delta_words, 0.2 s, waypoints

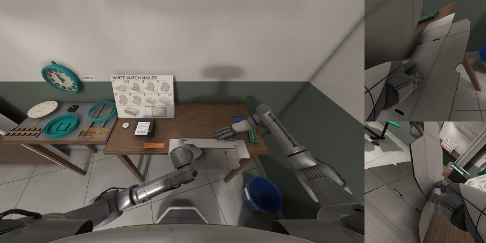R 308 657 425, -18 98 -2, -97 -18 -14, 39, tips 31 105 101, 30 155 104, 5 166 110, -19 156 105. L 81 694 300, 2 100 2, -70 3 -71, 40, tips 30 -105 101, 29 -155 105, 5 -167 108, -19 -155 106. Base. Head 0 49. Camera 1478, 0 75 66, 100 0 0

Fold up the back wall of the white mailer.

R up 9 away 21 tipaway 0 open 1t500500501i500500501m500500500r500500500 L left 4 down 10 near 2 tipnear 3 tipleft 2 close 15t499503504i500500500m498521519r500502501 B500500500
